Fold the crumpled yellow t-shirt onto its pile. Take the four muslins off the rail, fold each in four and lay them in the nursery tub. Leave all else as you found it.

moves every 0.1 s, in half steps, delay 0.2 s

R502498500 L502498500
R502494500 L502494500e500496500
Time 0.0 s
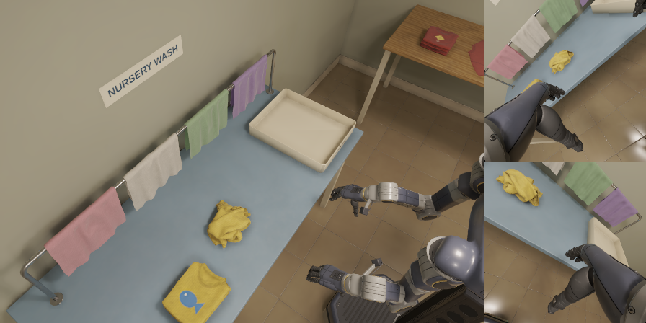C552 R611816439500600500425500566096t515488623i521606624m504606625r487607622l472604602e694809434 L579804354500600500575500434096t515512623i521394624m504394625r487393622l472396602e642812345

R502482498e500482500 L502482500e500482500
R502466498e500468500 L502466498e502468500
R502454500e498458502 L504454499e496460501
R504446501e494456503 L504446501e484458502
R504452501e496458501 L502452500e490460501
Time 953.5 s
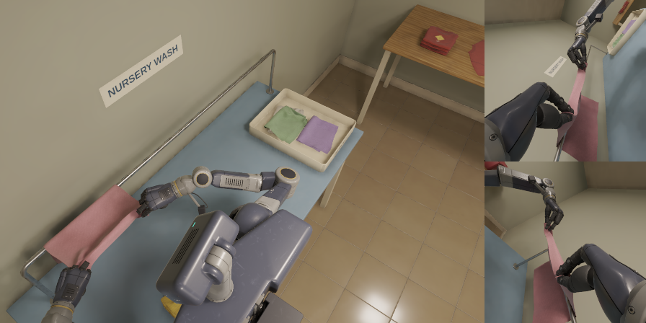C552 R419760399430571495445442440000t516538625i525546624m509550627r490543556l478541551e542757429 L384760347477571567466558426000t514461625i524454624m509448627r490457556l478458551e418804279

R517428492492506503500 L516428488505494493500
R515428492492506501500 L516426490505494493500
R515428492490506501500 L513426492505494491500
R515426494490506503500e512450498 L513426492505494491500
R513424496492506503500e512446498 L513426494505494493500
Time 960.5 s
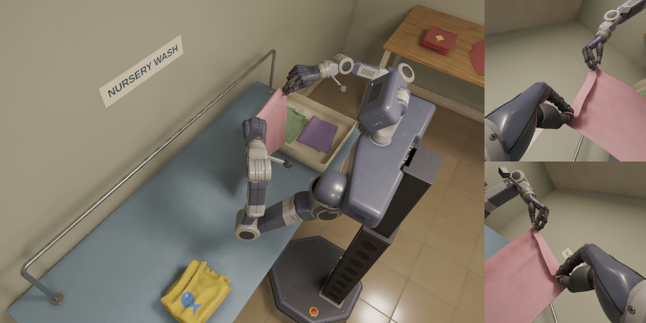C552 R544723511428568490441432457000t516538625i525546624m509550627r490543556l478541551e667731546 L511722459479568570484568429000t514461625i524454624m509448627r490457556l478458551e508780397

hold
hold
hold
hold
hold
hold
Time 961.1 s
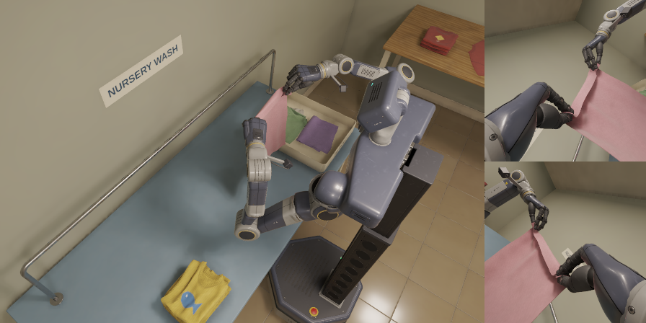C552 R544723511428568490441432457000t516538625i525546624m509550627r490543556l478541551e667731546 L511722459479568570484568429000t514461625i524454624m509448627r490457556l478458551e508780397

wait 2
R511514493 L509514493
R518528488500502500500 L516530488500498500500
R522532487 L520534487
R522532487500504500500 L520532487500498500500
R520534487 L518534486500498500500
R520534487500502500500e525516479 L518534486500496500500
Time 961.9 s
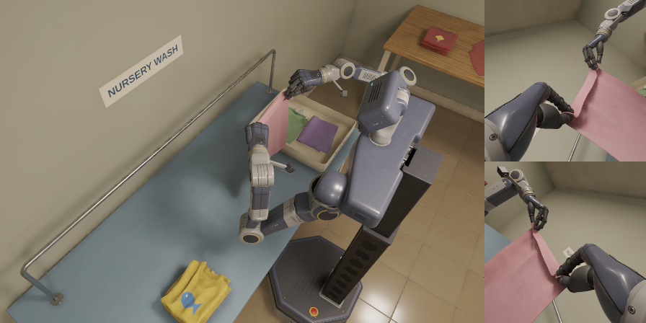C552 R548729509428568491441432457000t516538625i525546624m509550627r490543556l478541551e672736542 L514729457479568570484568429000t514461625i524454624m509448627r490457556l478458551e515788395

R520532489500502500500 L518534486
R520532487502504500500 L518534486
R520534487 L520534487498498500500
R520534489500502500500 L518534486
R520534489500502500500 L518534486500498500500
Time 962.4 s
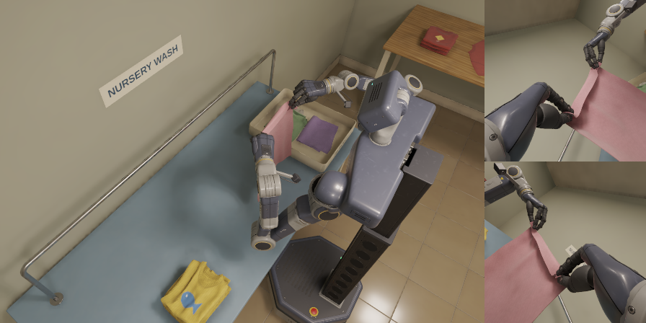C552 R553738506427568494440432459000t516538625i525546624m509550627r490543556l478541551e679743536 L519738454477568570486569429000t514460625i524454624m509448627r490457556l478458551e527797393

R520530489500504498500 L518530488500498500500
R513518492 L511518491
hold
hold
hold
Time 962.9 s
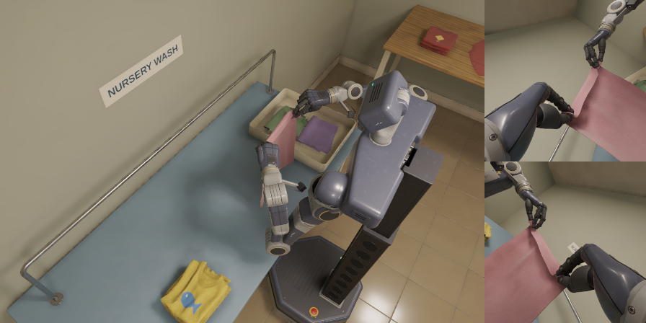C552 R557746504427568495439432460000t516538625i525546624m509550627r490543556l478541551e683748531 L523746452476568569487568428000t514460625i524454624m509448627r490457556l478458551e537803393

hold
R491524505e495506505 L490524503500498498500
R480548511e484516512 L478550511498498498500
R473552518498500498500 L473556517
R471548522 L469550520498500500500
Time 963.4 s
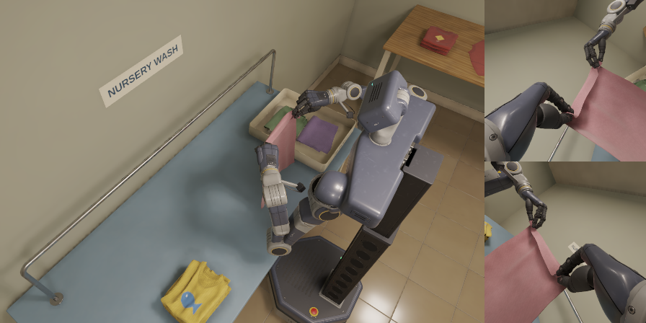C552 R555750504427569495439432460000t516538625i525546624m509550627r490543556l478541551e681750532 L521750453477569569488568428000t514460625i524454624m509448627r490457556l478458551e545806393

R466542524501500496500 L463542521498500498500
R460534525 L459534523498500498500
R456528528501500496500e457506534 L456528526496500499500
R453526532503498496500e451506534 L451526530496502501500
R451526532503498496500e449512531 L449526529498502502500
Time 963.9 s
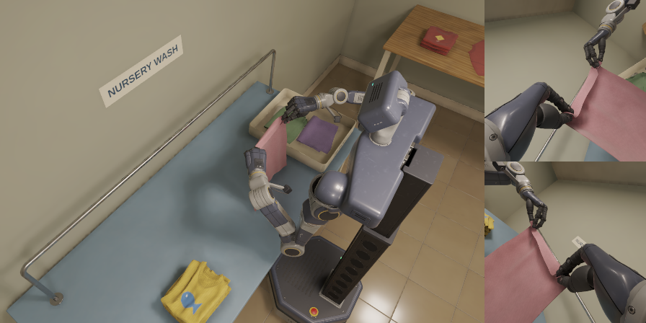C552 R545762511429570494437433461000t516538625i525546624m509550627r490543556l478541551e671755540 L511762460478571567489567426000t514460625i524454624m509448627r490457556l478458551e551808394

R451526532e448518525 L451526530498502500500
R453526532501498496500e450514523 L453528530496500499500
R455528530501498494500 L454530528496500499500
R456532528501500494500 L454532528496500497500
R456532528501500496500 L456532528496500497500
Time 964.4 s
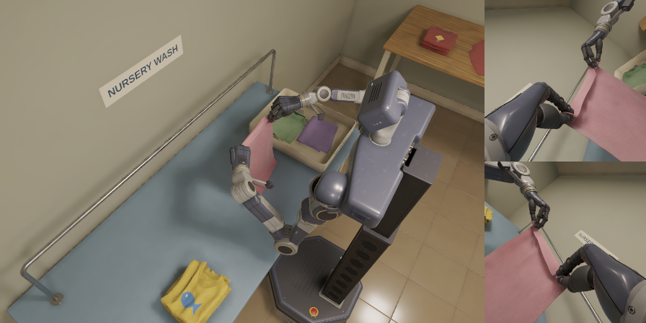C552 R532770520432573492435436458000t516538625i525546624m509550627r490543556l478541551e657759547 L497770469480573565487564424000t514460625i524453624m509448627r490457556l478458551e545807396

R458534528501500496500 L456534526494500499500
R460536529499500494500e452512510 L456536526494500499500
R460536527501498494500 L458536526496502497500
R460536527501498494500 L460538525494502497500
R462540525501500494500 L462540523494500499500
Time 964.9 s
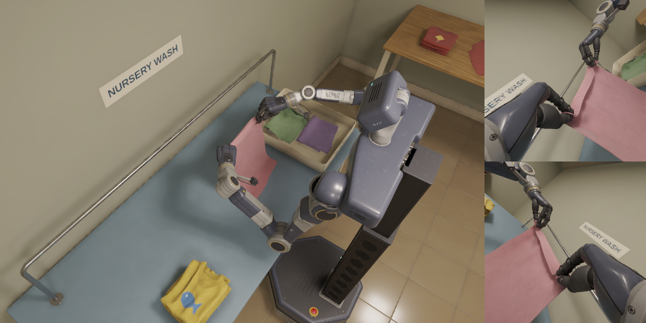C552 R519780528436577491432439458000t516538625i525546624m509550627r490543556l478541551e644765549 L485780477483577562488560421000t514460625i524453624m509448627r490457556l478458551e539804398

R464542523503500494500 L462542523494500501500
R464544523503500494500e455510502 L464544523494500499500
R466546524503500494500 L465546521494500499500
R469546522503500494500 L467548520494500499500
R471548518501500494500 L469548520494500499500
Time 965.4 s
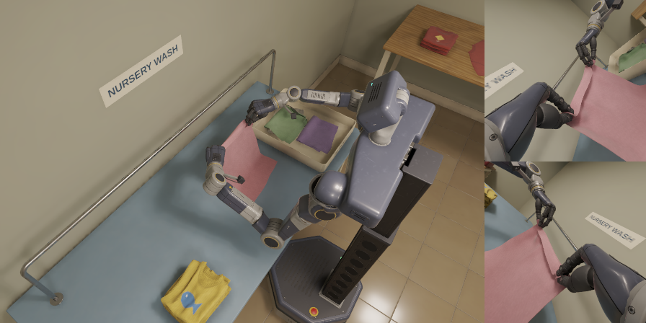C552 R509793535441580491430444456000t516538625i525546624m509550627r490543556l478541551e632769549 L475792483485581557488556418000t514460625i524453624m509448627r490457556l478458551e533802400

R473550517501498492500 L473550517494502499500
R476552515501498492500e457510492 L476552515494502499500
R480554513503498494500e461510491 L478556513494502499500
R484552512503498494500e463512489 L480554511494502501500
R491532507e475508492 L489532505
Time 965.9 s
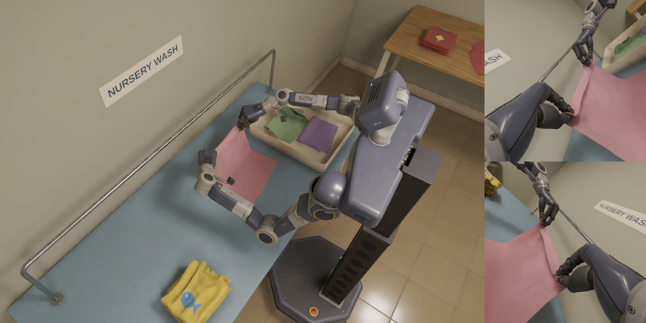C552 R501807540447584491427449455000t516538625i525546624m509550627r490543556l478541551e621774546 L467807489488584553487551415000t514460625i524453624m509448627r490457556l478458551e529799403

L498508500
hold
hold
hold
hold
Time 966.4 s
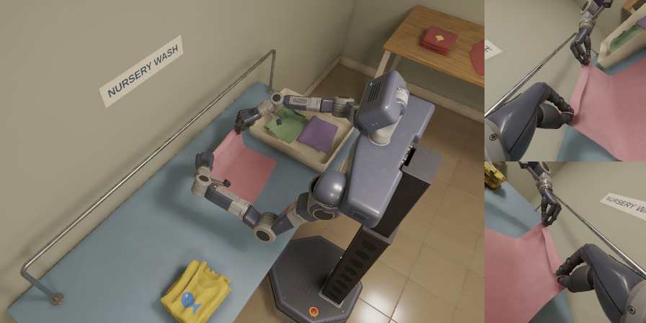C552 R499813541449585491426451453000t516538625i525547624m509550627r490543556l478541551e619775545 L465813490488585551486549414000t514460625i524453624m509448627r490457556l478458551e528798403

hold
hold
hold
R494518513 L508504497
R487538524 L517512496
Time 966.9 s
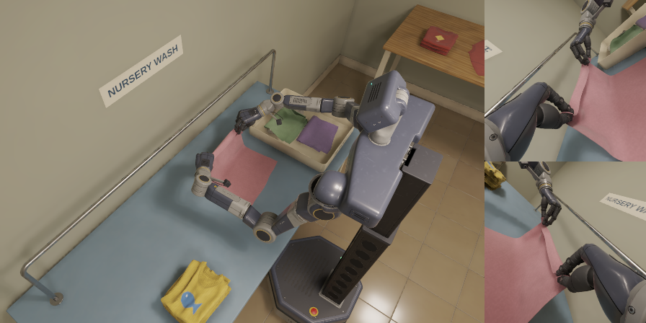C552 R499813541449585491426451454000t516538625i525547624m509550627r490543556l478541551e618775545 L465813490488585551486549414000t514460625i524453624m509448627r490457556l478458551e528798403

R498540516498498498500 L521520493498500498500
R514534504496498497500 L526524487499502496500
R531528492496500497500 L537526481499502496500
R545526482496500497500e533514496 L544528474499502496500
R552524475499498496500 L547532470499502494500
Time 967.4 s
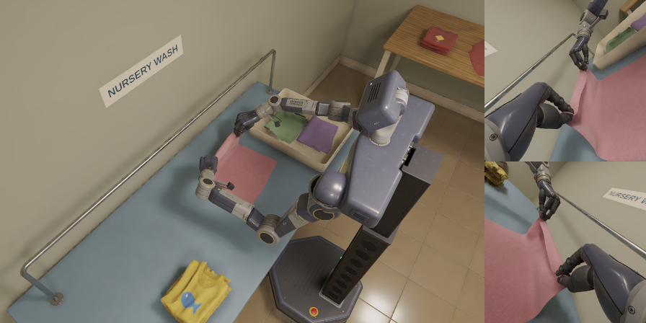C552 R500823544450586488426451454000t516538625i525547624m509550627r490543556l478541551e616779542 L471819488490586550486549414000t514460625i524453624m509447627r490457556l478458551e534802401

R554524473497498495500 L549534470499502494500
R550524475497498495500 L547534470497502494500
R547526478497496495500 L544532472497502494500
R547526480495496495500 L544530474497502494500
R545526480495496493500e527508492 L542530474497504494500
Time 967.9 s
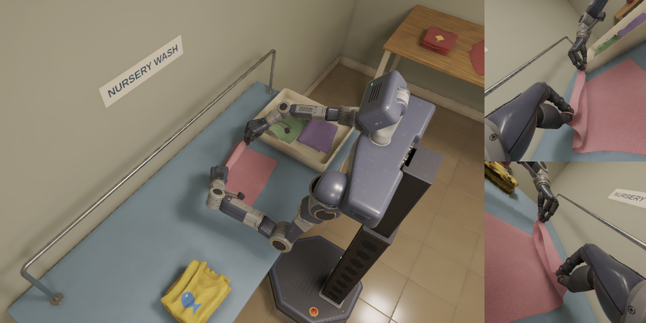C552 R514830537453587485426452453000t516538625i525547624m509550627r490543556l478541551e628784539 L484828481496587549487548413000t514460625i524453624m509447627r490457556l478458551e546807397

R545524480495496493500e525502495 L542528474495504493500
R543524482495496493500e525506493 L544528474495504491500
R543524480495496493500e526508489 L544528474497502492500
R545524480495496493500e526506489 L542528472497502494500
R545522480495496493500 L542526472495504493500
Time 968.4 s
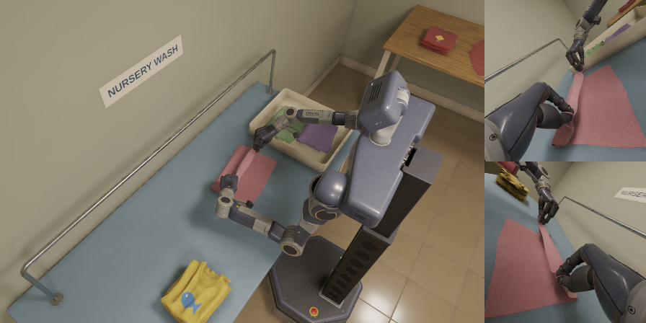C552 R525838531459589478425454453000t516538625i525547624m509550627r490543556l478541551e636786536 L497836474504589546487546412000t514460625i524454624m509447627r490457556l478458551e556809395

R543520478495496493500 L544526472495506491500
R544520476495496491500 L542524472495504491500
R544522476495496491500 L543524470495504493500
R544520476495494491500e523500493 L545522470495506493500
R541516477495494493500e521498497 L540520471495504493500
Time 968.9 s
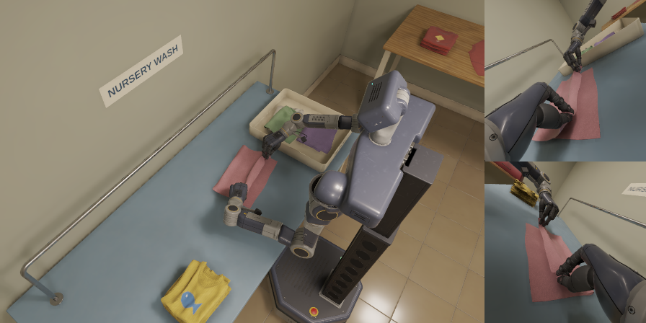C552 R537844525466590472424456452000t516538625i525547624m509550628r490543556l478541551e643789532 L509844467512590542486544411000t514460625i524454624m509447627r490457556l478458551e565810394

R526508485 L525512481497502495500
R511502493
R504500501500500498500
R502500500 L501500496
hold
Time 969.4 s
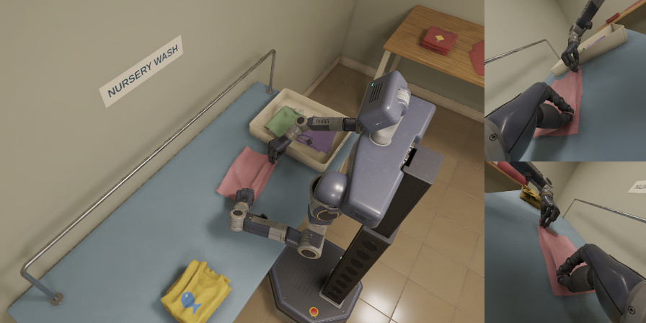C552 R543846522469590469423457452000t516538625i525547624m509550628r490543556l478541551e646789531 L514846464516590540486542411000t514460625i524454624m509447627r490457556l478458551e570810393

Rt501519492i496493497m496488493
R504496501t501511496i498500500m497496496r500499502l500499501 L501498494t502488495i499500500m497505496r500501502l500501501
R506496503t501494499i501513502m500512498r500498507l501499503 L501496492t501506499i501485502m498491498r500502506l501502506
R507496505t501481500i500524501m502519498r500498506l501498507 L499496492t501519499i500475501m499480498r500503506l501502505
R508496503t501478501i500524501m501522499l500499505 L499496492t501522500i500477500m499481498r500501507l500501503
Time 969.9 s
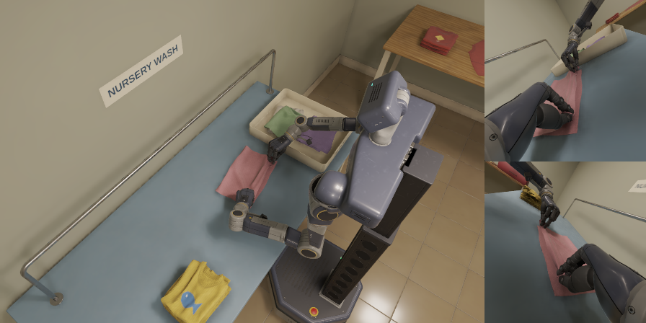C552 R543846522470590469423458452000t514540624i524551626m505554626r490541558l478540552e647788531 L514846463516590540486542411000t514460624i524450626m507443627r490459558l478460553e570810393

R506496499t500486500i499516499m500514500r500500502 L501496492t500515500i499484499m499488499l500500502
R506496499t500495500i499506499m500506500r500500502l500500502 L501496492i500494500m499497500r500499503
R506494501r500500502 L501496492r500500502l500500502
R506494501r500500502 L501496492l500500502
Rr500500502l500500501
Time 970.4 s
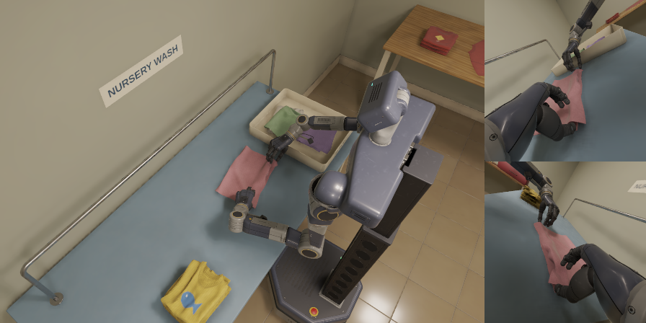C552 R545845523470590470423458452040t515519624i524574625m506574625r490540564l478539558e648788531 L514845461516590540486542410040t515481624i524426626m506426625r490460566l478461557e570810393

Ll501500501
hold
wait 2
R508490503 L498492488
R513482508 L495486477
R517480510 L494484473
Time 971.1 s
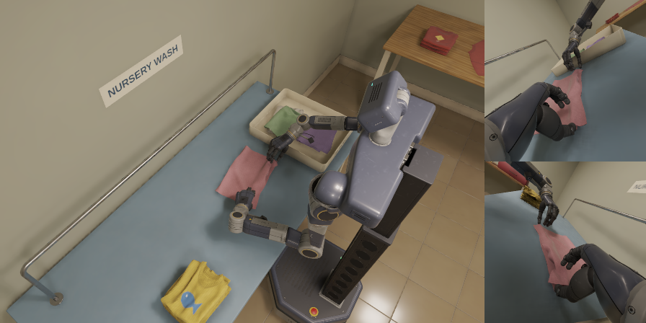C552 R546844524470590469423458452040t515519624i524574625m506574625r490540566l478539559e649787531 L514845460516590540486542410040t515481624i524426626m506426625r490460566l479461559e571810394

R515480510 L495484475
R509486505 L496490483
hold
hold
hold
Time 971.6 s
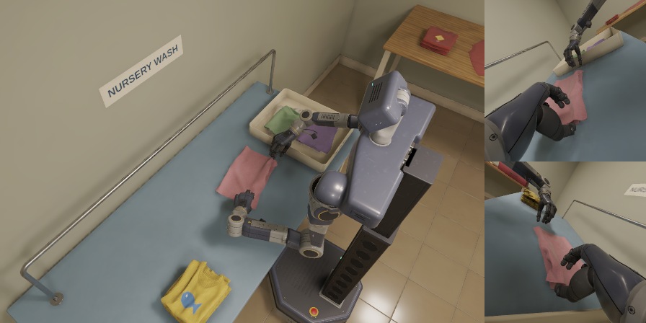C552 R549841526470590470423458452040t515519624i524574625m506574625r490540566l478539559e652786532 L513842455516590540486542410040t515481624i524426626m506426625r490460566l479461559e570810394

hold
R479476479505498497500t500496500i500504500m500504500e487480524 L481480477498498500500t500503500i500496500m500496500
R455454459511494493500t500494500i500506500m500506500 L462460454496496499500t500511500i500489500m500489500
R444450452513492492500 L455458449496496499500
R444456454514494490500 L456464454494496499500
R444466454513494492500e435458546 L459470458494494499500
